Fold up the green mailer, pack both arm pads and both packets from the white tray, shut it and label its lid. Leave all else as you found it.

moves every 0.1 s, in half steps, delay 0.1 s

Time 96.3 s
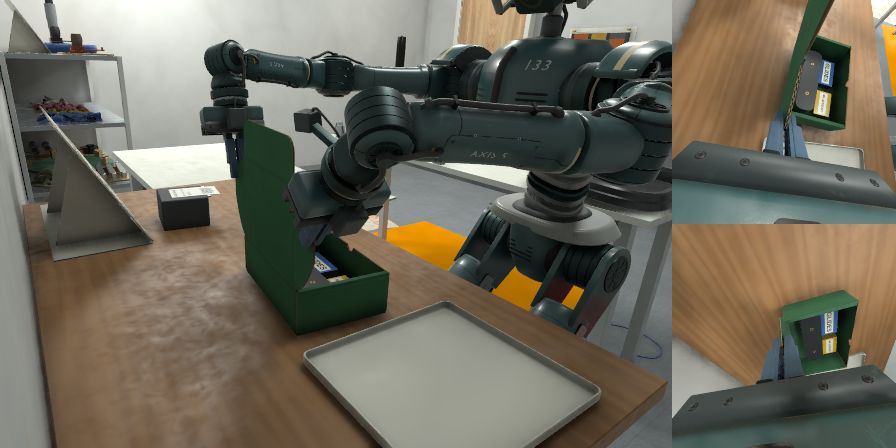C520 R457553464511597476591500541003e502508531 L496555390466577554585500553003e587518379

R518500504500542500500 L515500511500456498500
R522500504500550500500 L518500516502448498500
R524500502500558498500 L518500520502444498500
R526500500500560498500 L516500523502442498500e542478482
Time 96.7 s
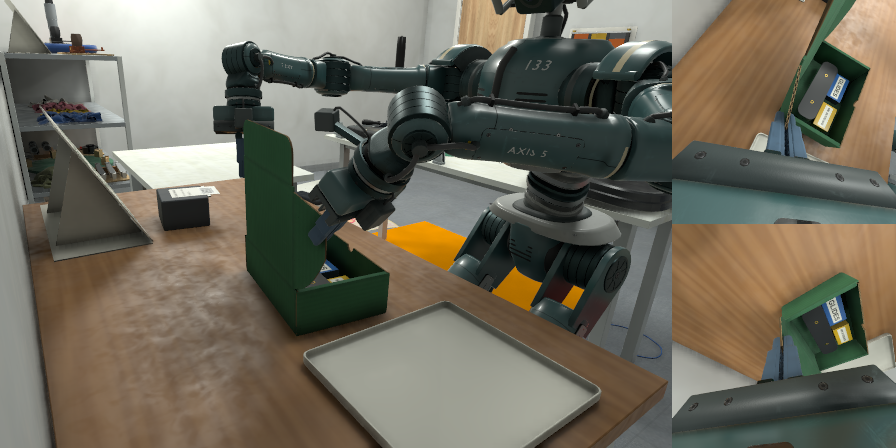C520 R461553465502597474599501510002e501508541 L499555392450577540564501577002e601519371

R524500498500560498500 L512500525502442498500e529470487
R524500494500560498500e501492512 L511500527502442496500e510474495
R523500492502560498500 L507502529504442496500
R523500488502560498500 L503502528504440496500
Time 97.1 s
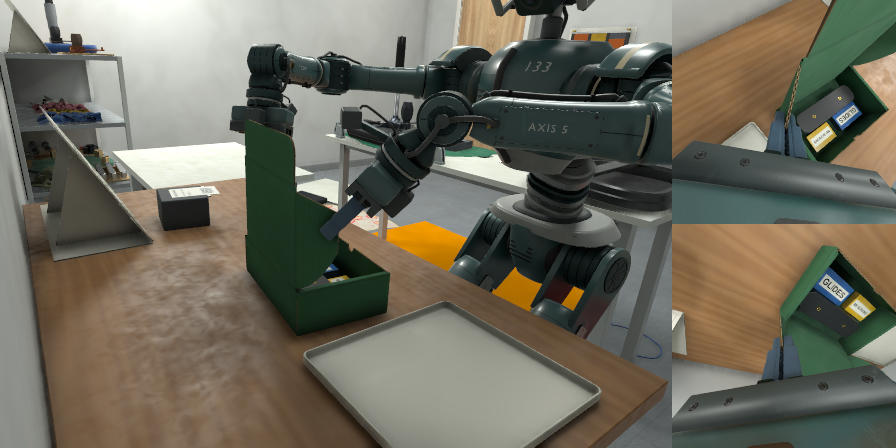C520 R466553464490596475594501466002e501507546 L502555397437576514524502597002e608514368

R521500486500560498500 L501502528502442498500
R519500484500560498500 L497504528502442498500
R518500482500558498500 L495504529504442496500
R514500481500554498500 L491504527504446498500
